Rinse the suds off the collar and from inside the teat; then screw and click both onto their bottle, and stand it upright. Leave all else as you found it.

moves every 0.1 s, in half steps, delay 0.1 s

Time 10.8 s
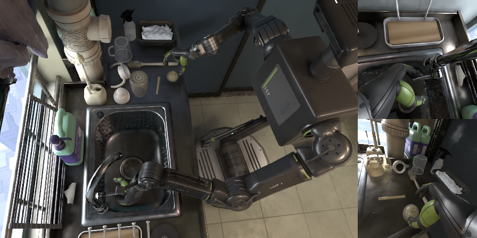C564 R514743425477594476422497562058t515513624i524587626m506585625r490540565l479539559e593704481 L464749290435564541486437577043t515482625i523424625m507424625r490460566l479461560e567716281

R506504498503512495500r500500501l500500501e460480506 L497502505
R502504496506516492500m500501500 L497500503
R502508496511522488500e445532474
R500514494513526488500e435530469
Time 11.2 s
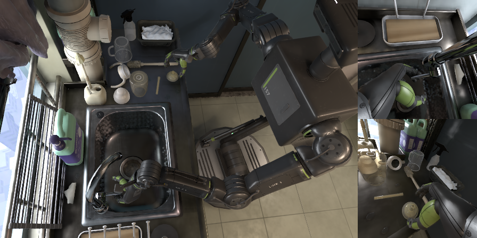C564 R515745425480596481428498570066t515506624i524588626m507588625r490540566l478539560e587702481 L463749291435564541486437576043t515482625i523424625m507424625r490460566l479461560e566716282

R499518493513524488500e438526469
R499522493508518491500e453514477
R502526496503510495500e472496493 L504498499
R504522499e486488502
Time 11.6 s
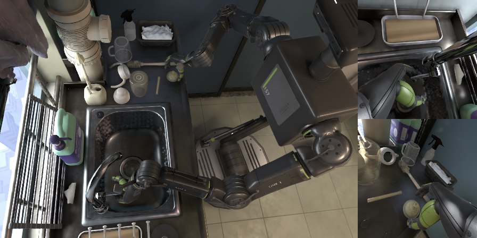C564 R514749424485598491440498580066t515506624i524588626m507588625r490540566l478539560e575708475 L463749291435564541486437577043t515482625i523424625m507424625r490460566l479461560e566716282

hold
R501500499
hold
hold
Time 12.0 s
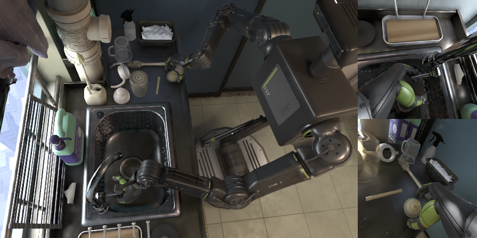C564 R514751424485598491440498580066t515506624i524588626m507588625r490540566l478539560e573706476 L464749291435564541486437577043t515482625i523424625m507424625r490460566l479461560e566716282

hold
hold
R503504497
R503508497e494492502
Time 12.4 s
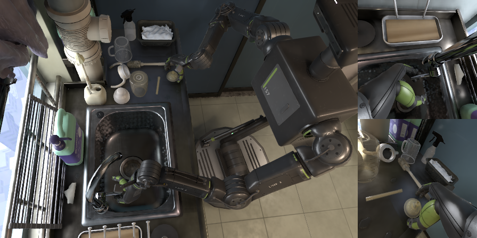C564 R514752424485598491440498580066t515506624i524588626m507588625r490540566l478539560e573706476 L463749291435564541486437577043t515482625i523424625m507424625r490460566l479461560e566716282

R501510499e491488502
R501498499e501504499
R503496497
hold
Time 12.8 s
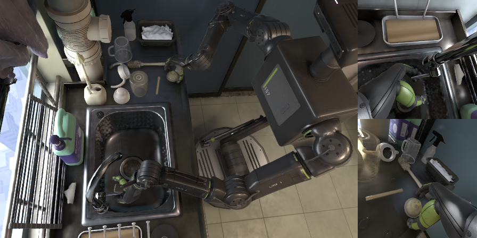C564 R514752423485598492440498580066t515506624i524588626m507587625r490540566l478539560e572705476 L464749291435564541486437577043t515482625i523424625m507424625r490460566l479461560e566716282

hold
hold
hold
R501496499e494490502
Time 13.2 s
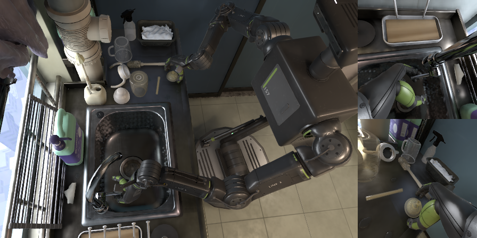C564 R514752423485598491440498580067t515506624i524588626m507588625r490540566l478539560e572706476 L463749291435564541486437577043t515482625i523424625m507424625r490460566l479461560e566716282

R501494499t500506500i500497499m500495500e493488504
Ri500497500e494490502
Ri500496500m500495500
Rt500504500i500495500m500495500
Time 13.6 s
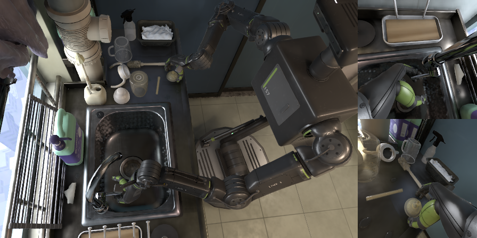C564 R514752423485598491440498580057t515511624i524585626m507583625r490540566l478539560e571704476 L463749291435564541486437577043t515482625i523424625m507424625r490460566l479461560e566716282

Rt500504500m500495500
Rt500504500i500495500m500495500
Rt500504500i500495500m500495500
Rt500504500i500495500m500495500
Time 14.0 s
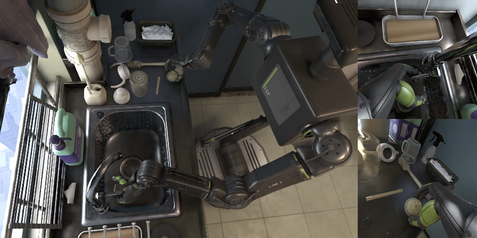C564 R514752423485598491440498580049t515515624i523579625m506578625r490540566l478539560e571704476 L464749291435564541486437577043t515482625i523424625m507424625r490460566l479461560e566716282

Rt500499500i500495500m500499500
Ri500495500m500501500
Rt500504500i500499500m500498500
Rt501513499i500497500m500494499r500500498l501500498
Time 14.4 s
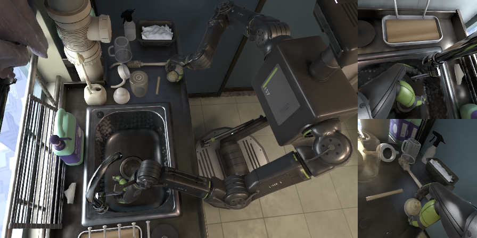C564 R514752423485598491440498580047t515513624i524575626m506577625r490540566l478539560e571704476 L464749291435564541486437577043t515482625i523424625m507424625r490460566l479461560e566716282

Rt501520497i499495499m500491498r500500497
Ri499492499l501500497
Rt501518496i499490498m499490497r500500497
Rt501517497i499489498m499489497r500500497l501500497
